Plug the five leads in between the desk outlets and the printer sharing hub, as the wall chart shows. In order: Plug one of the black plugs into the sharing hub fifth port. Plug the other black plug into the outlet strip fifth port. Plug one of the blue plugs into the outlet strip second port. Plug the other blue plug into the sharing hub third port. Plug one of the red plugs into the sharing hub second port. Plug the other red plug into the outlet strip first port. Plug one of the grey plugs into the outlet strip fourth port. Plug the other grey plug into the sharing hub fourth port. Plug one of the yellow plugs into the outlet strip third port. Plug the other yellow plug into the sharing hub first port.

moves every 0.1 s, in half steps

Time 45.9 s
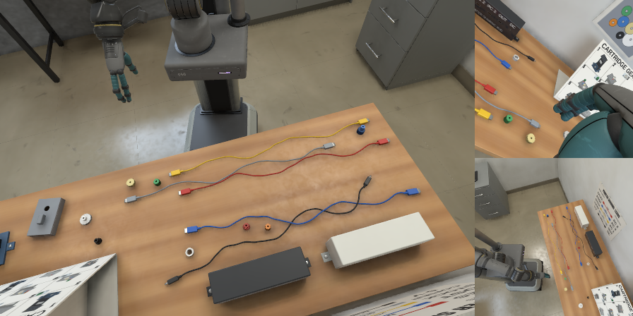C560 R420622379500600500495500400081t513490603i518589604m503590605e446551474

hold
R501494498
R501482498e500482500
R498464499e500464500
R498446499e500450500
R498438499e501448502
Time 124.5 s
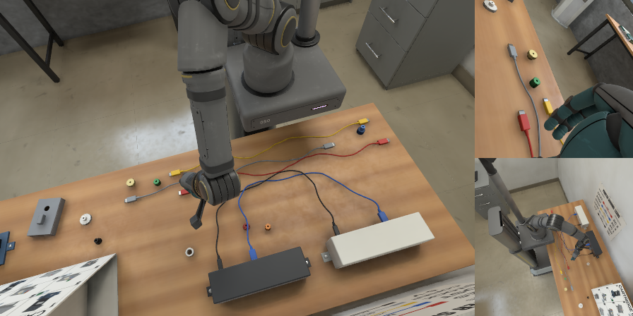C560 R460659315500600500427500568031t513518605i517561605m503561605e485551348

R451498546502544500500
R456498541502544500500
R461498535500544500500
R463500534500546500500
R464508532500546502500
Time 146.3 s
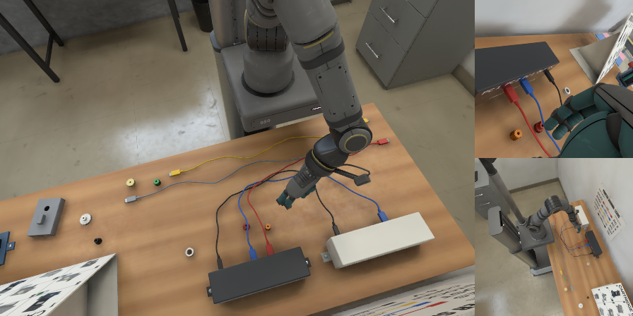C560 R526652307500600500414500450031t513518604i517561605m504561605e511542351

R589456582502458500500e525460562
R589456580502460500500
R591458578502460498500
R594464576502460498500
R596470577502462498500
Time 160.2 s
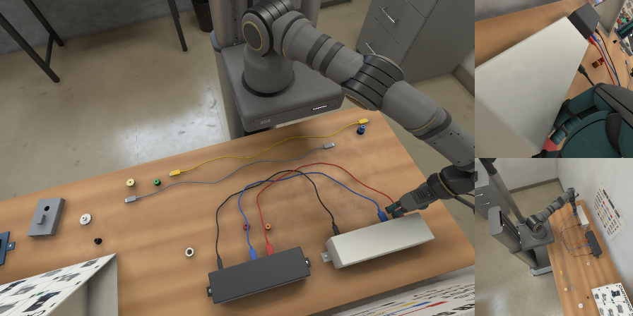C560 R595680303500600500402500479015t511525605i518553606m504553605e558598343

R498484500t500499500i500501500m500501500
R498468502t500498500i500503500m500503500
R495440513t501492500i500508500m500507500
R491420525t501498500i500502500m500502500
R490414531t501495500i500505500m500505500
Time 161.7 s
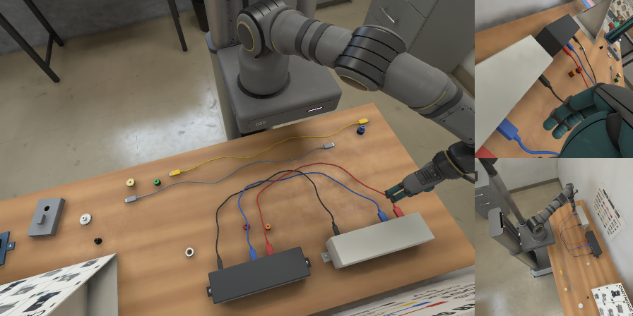C560 R588662307499600500402500479031t512517605i518561606m504562606e548580339

B503452499
B503453499
B502461500
B501475500
hold
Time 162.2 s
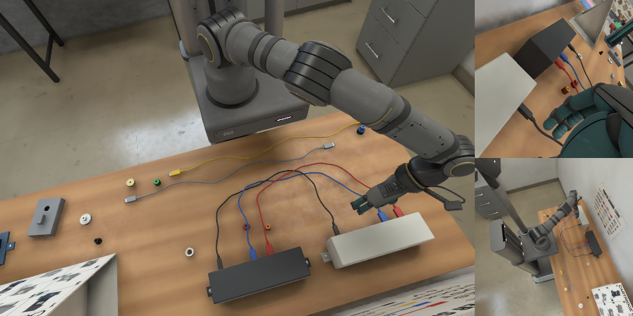C560 R568661301500600500402500480031t512517605i518561606m504562606e528580333

hold
hold
hold
hold
R499506518500490500500
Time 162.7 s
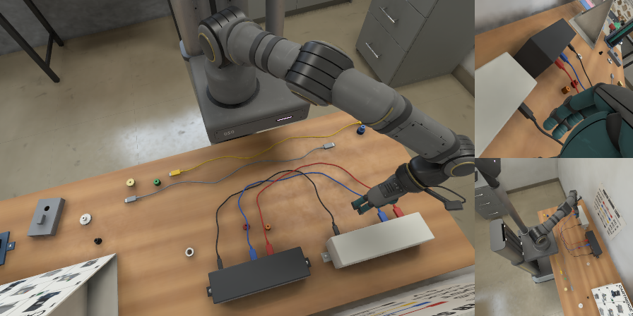C560 R569662302500600500402500479031t512517605i518561606m504562606e528580333

R503516537500480500500
R505524560500468500500
R507528574500460500500
R507528583500456500500
R507524585500454500500
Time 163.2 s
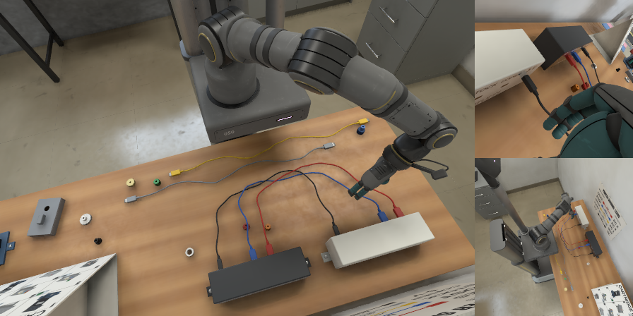C560 R570667316500600499411499454031t512517605i518561606m504562606e529576335

R503518584502454500500
R497510583502454498500
R493504584502456498500
R490502586500454500500
R490502588500454500500
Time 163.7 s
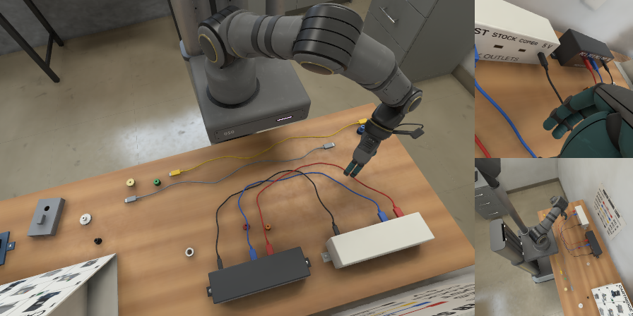C560 R570669335500600500432500426031t512517605i518561606m504562606e530569340

R488502589500454500500
R486502585502454500500
R484500576500454500500
R485498562500456500500
R484494552500456500500
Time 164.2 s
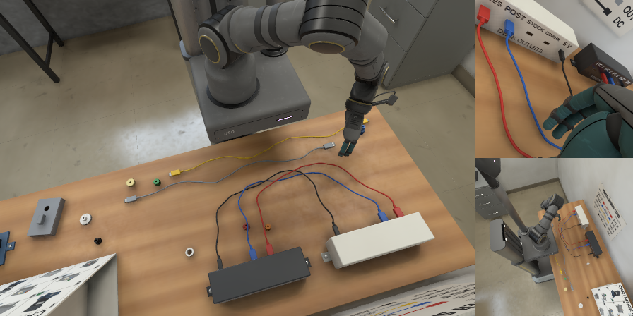C560 R567670352500600499462500408031t512517605i518561606m504562606e533565346

R484494542502454500500
R483492536502454500500
R482492531500454500500
R485494528500454500500
R483502527500454500500
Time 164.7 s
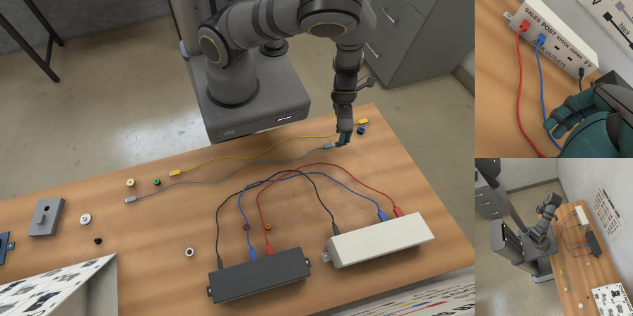C560 R564668360500600500496500400031t512517605i518561606m504562606e531559350

R483514525502456500500
R484538523500458500500e516522499
R486560520500464500500
R490566512500476500500
R495554505
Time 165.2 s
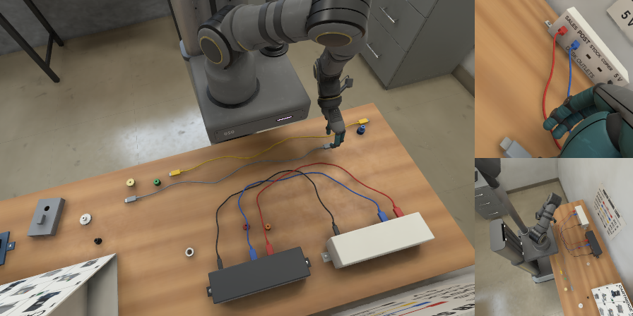C560 R561678364500600500523500403031t512517605i518561606m504562606e535564350

R498532502
hold
hold
R498498498500498500500
hold
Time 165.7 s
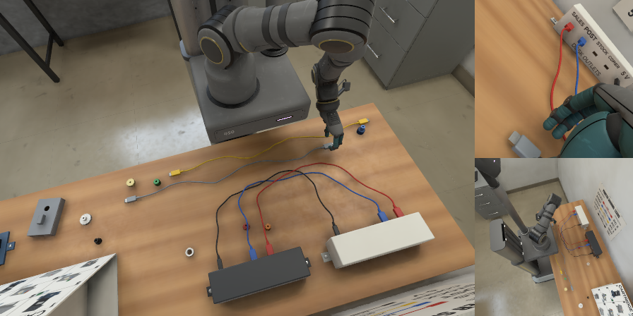C560 R561681364500600500524500403031t512517605i518561606m504562606e538568350

hold
R498510498
R498522498
R498530498
R498530498
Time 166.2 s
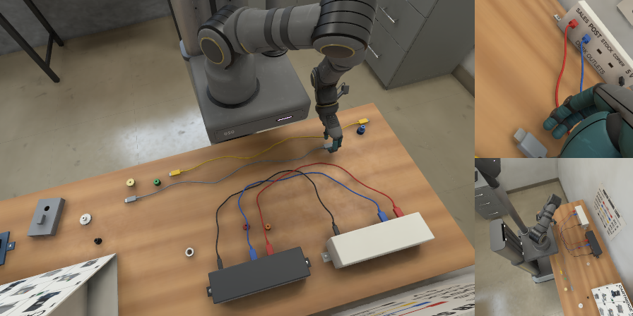C560 R561685364499600500524500403031t512517605i518561606m504562606e539571350

R498526498
R498518498
R498510500
R498504500
hold
Rt500504500i499496500m500497500
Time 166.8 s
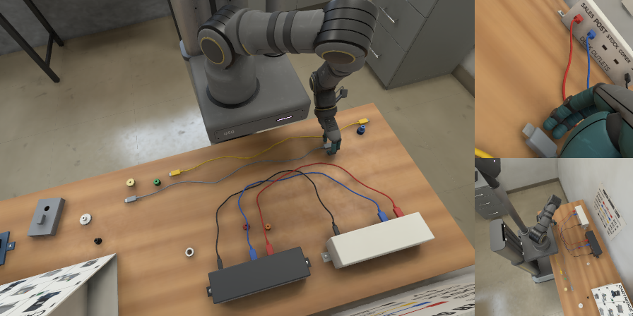C560 R561688364500600500524500403031t512517605i518561606m504562606e541574350

Rt500506500i499494500m499494500
Rt500506500i500494500
Rt500505500i500493500m500494500
Rt500505500i500493500m500494500
Rt500504500i500492500m500494500
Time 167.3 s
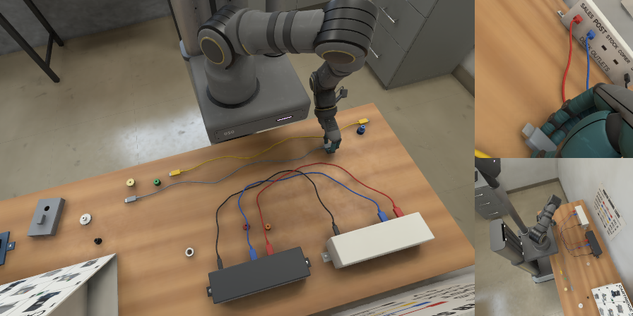C560 R561688364500600499524499403016t513525605i518554606m503553606e541574351

Rt500505500i500491499m500494500
Rt500501500i500494499m500498500
Rt501508497i500493497m500497498
Rt502516495i499490496m500496497
Rt502521493i499488495m501494497
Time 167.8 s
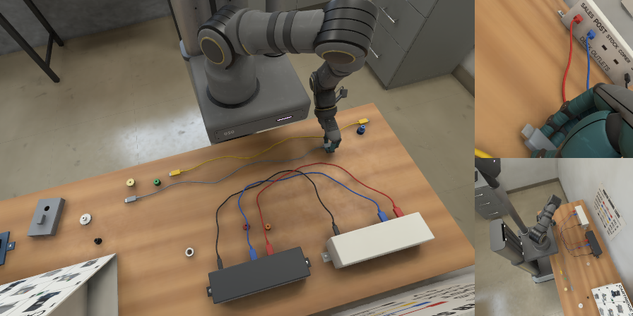C560 R561688364500600500524500403012t513526605i518550606m503551605e541574350

Rt502520493
Ri499487495
hold
hold
R498474498502504500500
R499446494502508500500
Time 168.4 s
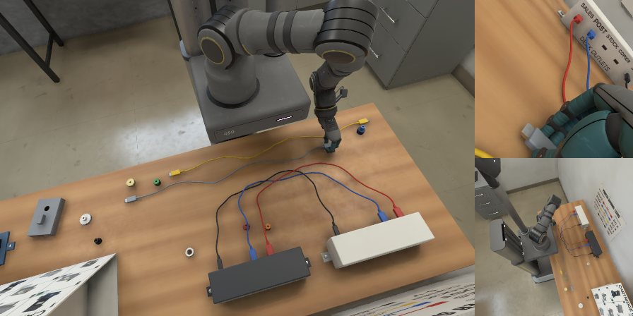C560 R561688364500600500524500403012t513526605i518550606m504551605e540573350

R501422484500520498500
R502418476500530500500
R503432470500538500500
R504450468500542500500
R504466466500544500500
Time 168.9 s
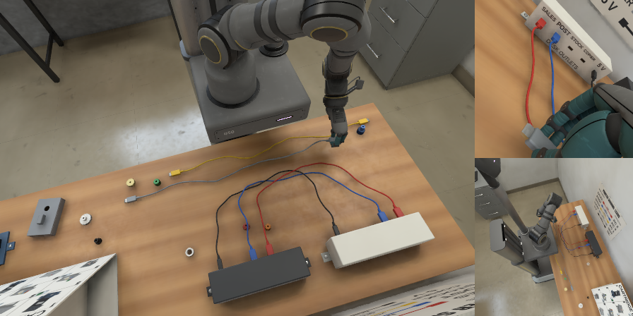C560 R562672359500600500502500400012t513526605i518550606m504551605e532561349

R504474466500544500500e485496483
R503478462500544500500
R499480459500544500500
R494480454500544500500
R489480447500544502500
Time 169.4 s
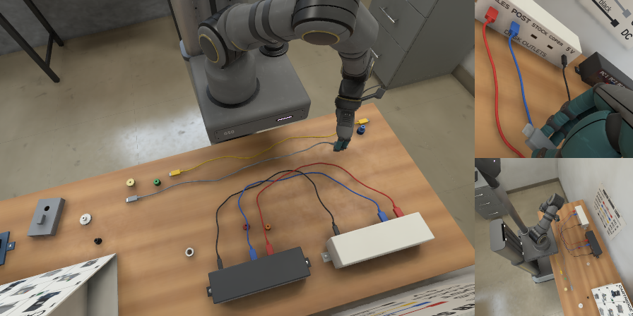C560 R562667351500600500468500405012t513526605i518550606m504551605e529560346

R483480438500544500500
R478482431500544500500
R473488426500544500500
R473494424500544500500
R476498422500542500500
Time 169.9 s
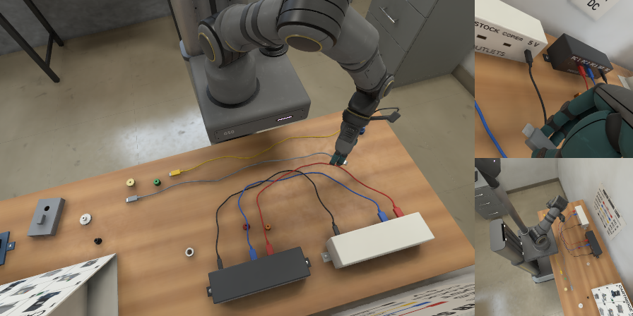C560 R558664336500600500439500421012t513526605i518550606m504551605e523559341

R478498421500542500500
R485498418500544502500
R493496415500544500500
R501494417500544500500
R509494420500542500500
